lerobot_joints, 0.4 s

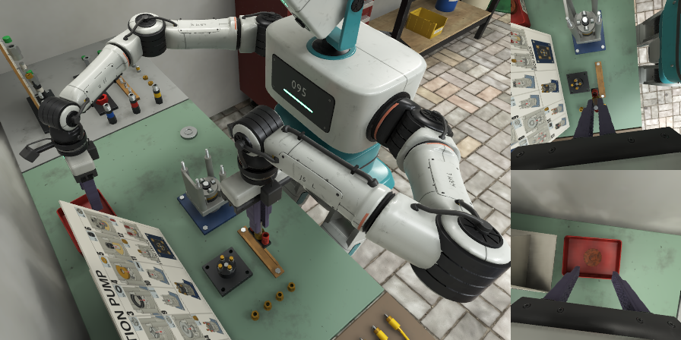R joints 98 29 -104 62 -83 78 -149, 627 -230 94, 13 0 -99, 2 -100 0, 77. L joints 112 42 -92 120 111 -93 -10, 358 146 203, 0 0 -100, -100 -4 0, 11. Torso joints 341. Base. Camera 574 458 815, -36 -54 -76, -82 57 -1
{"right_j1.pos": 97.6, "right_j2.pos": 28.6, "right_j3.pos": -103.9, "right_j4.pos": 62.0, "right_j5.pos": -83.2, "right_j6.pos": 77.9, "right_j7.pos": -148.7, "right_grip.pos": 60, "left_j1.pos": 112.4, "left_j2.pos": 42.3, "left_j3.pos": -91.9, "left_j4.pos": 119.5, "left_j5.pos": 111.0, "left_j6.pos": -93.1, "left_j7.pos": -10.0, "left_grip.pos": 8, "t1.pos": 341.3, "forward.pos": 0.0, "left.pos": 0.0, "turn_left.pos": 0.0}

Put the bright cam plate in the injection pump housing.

{"right_j1.pos": 105.0, "right_j2.pos": 48.5, "right_j3.pos": -105.3, "right_j4.pos": 92.1, "right_j5.pos": -83.7, "right_j6.pos": 81.8, "right_j7.pos": -136.3, "right_grip.pos": 60, "left_j1.pos": 112.5, "left_j2.pos": 42.2, "left_j3.pos": -91.8, "left_j4.pos": 119.5, "left_j5.pos": 111.0, "left_j6.pos": -93.2, "left_j7.pos": -10.0, "left_grip.pos": 0, "t1.pos": 341.1, "forward.pos": -0.1, "left.pos": 0.0, "turn_left.pos": 0.0}
